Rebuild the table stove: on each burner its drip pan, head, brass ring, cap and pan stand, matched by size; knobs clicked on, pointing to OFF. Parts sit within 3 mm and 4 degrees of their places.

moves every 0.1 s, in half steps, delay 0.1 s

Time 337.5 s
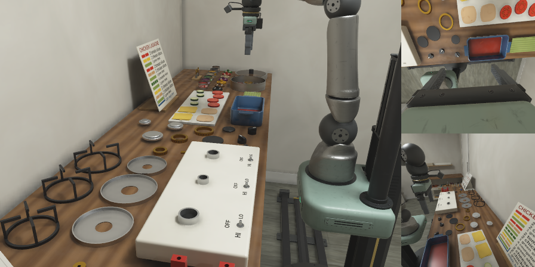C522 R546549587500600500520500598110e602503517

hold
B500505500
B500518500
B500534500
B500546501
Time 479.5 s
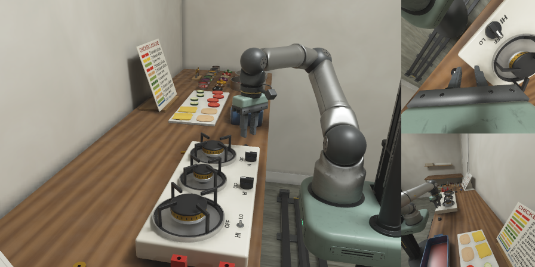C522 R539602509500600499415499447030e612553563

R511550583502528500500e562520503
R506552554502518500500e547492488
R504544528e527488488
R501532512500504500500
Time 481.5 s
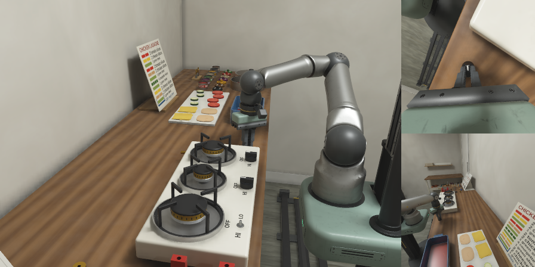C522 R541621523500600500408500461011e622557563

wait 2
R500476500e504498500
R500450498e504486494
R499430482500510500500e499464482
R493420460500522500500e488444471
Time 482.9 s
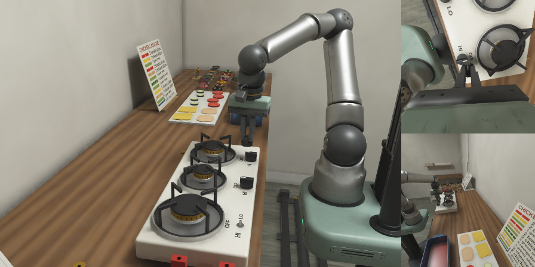C522 R533595475500600501411500545011e603514526

R476494376498564500500e467442368
R476496376498566502500e475452362
R476498376498566502500e480464355
R478502375498564500500e486476351
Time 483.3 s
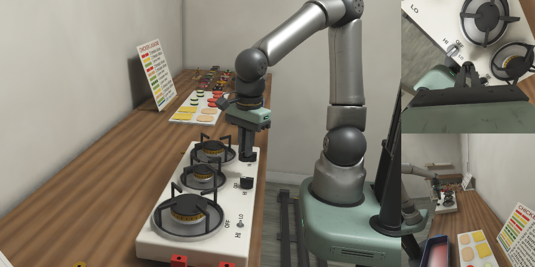C522 R528594447500600501443500582011e597504495

R476506376498564500500
R476506377498564502500
R477510381500562502500
R477512387498560500500
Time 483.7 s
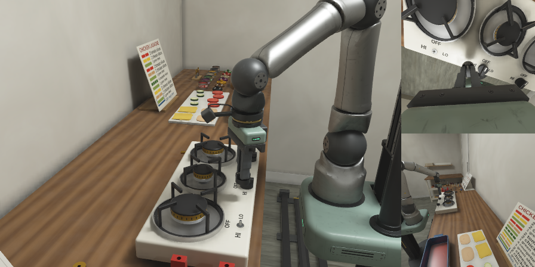C522 R523595420500600501487499599011e596504462

R480516403498550500500e497530388
R482516425498540500500
R488516449498526502500
R494516474500516500500
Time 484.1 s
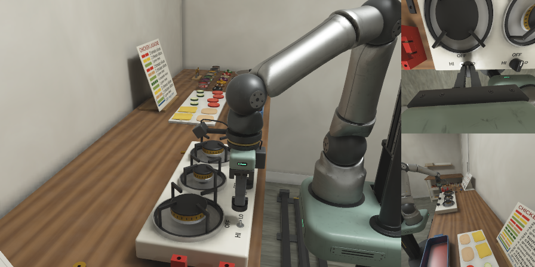C522 R519599403500600500518500598011e595510443

R501510490
R502504496
hold
hold
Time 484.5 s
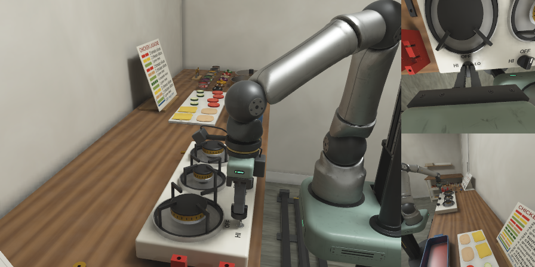C522 R520600401500600500521500598011e595510441

R502504496
R505508492
R504512494
R502510498
R500510500
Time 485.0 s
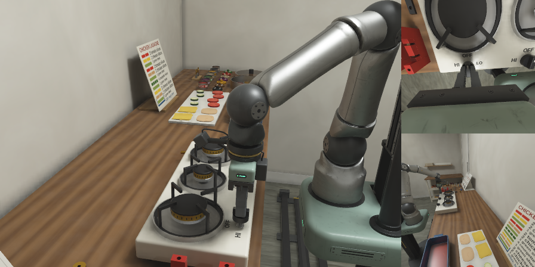C522 R520602400500600500521500598011e595511439

R500512500
R498512500
R500510500
R500506500
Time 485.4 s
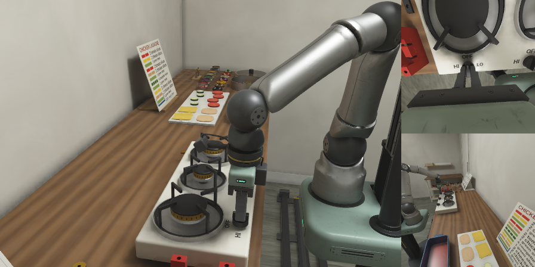C522 R520605400500600500521500598011e594511438

hold
hold
R500510500
R500518500
R500524500
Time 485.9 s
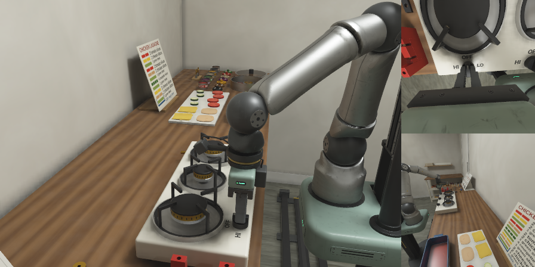C522 R520605400500600500521500598011e594511438

R500530500
R498530500
R498528500
R498522500
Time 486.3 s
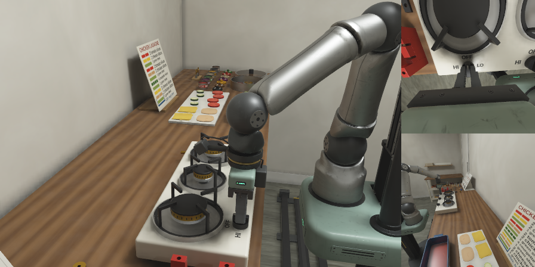C522 R520606400500600500521500598011e594512438

R498512500500500502500
R498506500
R498500500
R498498500
hold
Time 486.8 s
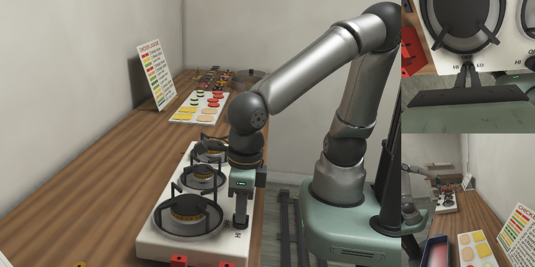C522 R520606400500600500521500598011e594511439

hold
R498498500500500500512
hold
hold
hold
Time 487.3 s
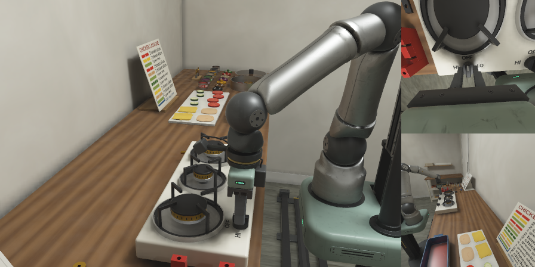C522 R520605400500600500521500598023e594511439

R502494500
R502482500
R500462500
R500442500e509490517
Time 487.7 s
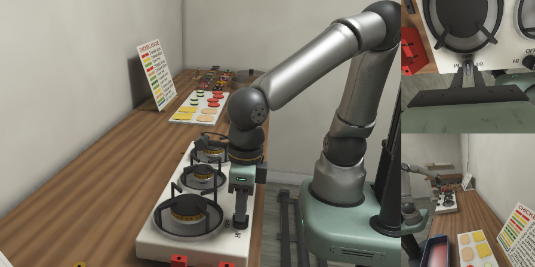C522 R520601400500600500521500598023e595510441

R500424500e512490523
R500414500e508488527
R498414502500500500540
R500420500500500500540
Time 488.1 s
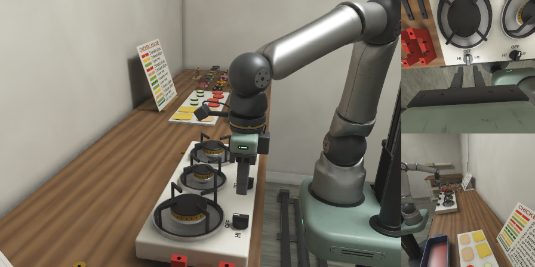C522 R520583400500600499521501598028e597508447

R500436500502500500540
R500456500502500500540
R500476498500500500540
R500490498500500500514
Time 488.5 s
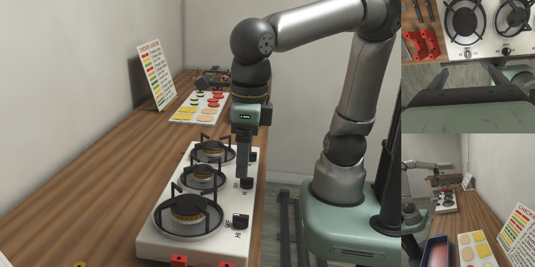C522 R520572400500600500521500598105e596507449

hold
R500502500
hold
hold
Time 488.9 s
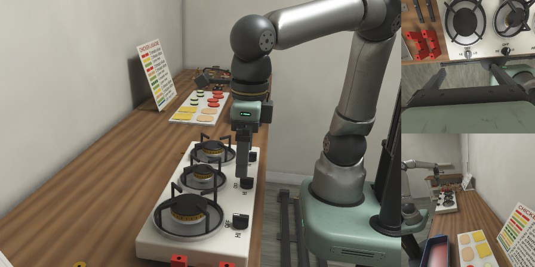C522 R520572400500600500521500598110e596507449

hold
hold
hold
hold
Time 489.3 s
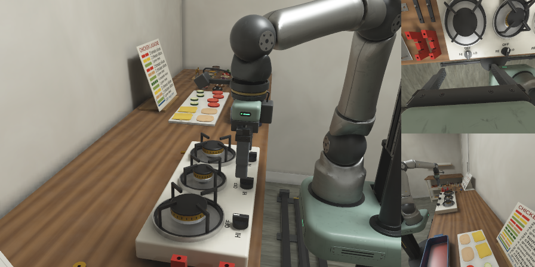C522 R520572400500600500521500598110e596507449

hold
hold
hold
hold
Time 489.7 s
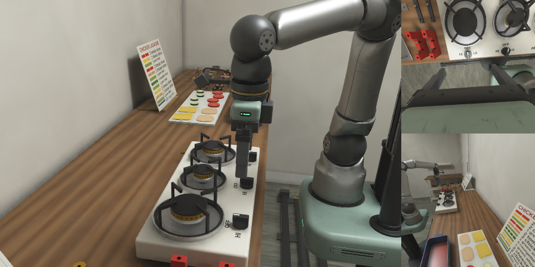C522 R520572400500600500521500598110e596507449

done
